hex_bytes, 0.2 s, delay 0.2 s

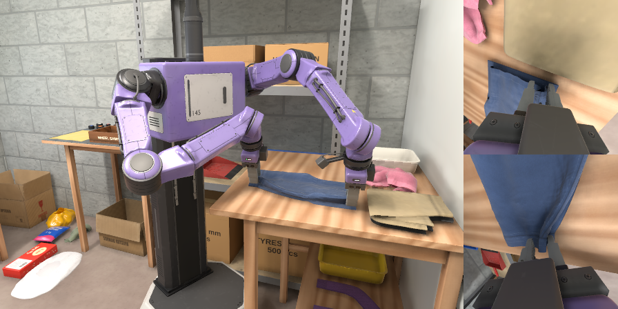R 72 358 987, 11 93 35, -27 37 -89, 28. L 332 366 821, 11 93 35, -28 37 -89, 27. Base. Camera 393, 0 28 96, 100 1 0

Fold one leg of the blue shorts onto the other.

7FA80B7FC77E8007FFA8A7FC80C7F978E8077FDAF9800800800
